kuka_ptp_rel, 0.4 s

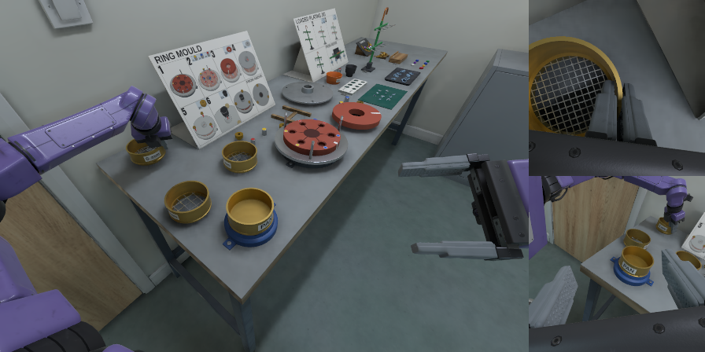R joints 154 66 41 120 25 -67 93, 377 -92 232, -16 95 -26, 87 26 41, 94. L joints -52 108 -128 87 55 81 26, 589 544 35, 42 29 -86, 56 -83 -1, 9. Torso joints 547. Base. Head 20 43. Camera 128 28 468, 69 25 -68, 34 -94 0

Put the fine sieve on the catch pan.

R: PTP_REL {A1 0.16, A2 0.23, A3 -0.08, A4 0.12, A5 -0.11, A6 -0.06, A7 0.10}
L: PTP_REL {A1 3.56, A2 0.25, A3 1.11, A4 -1.03, A5 1.39, A6 3.81, A7 -6.91}
L: GRIP(0.0)
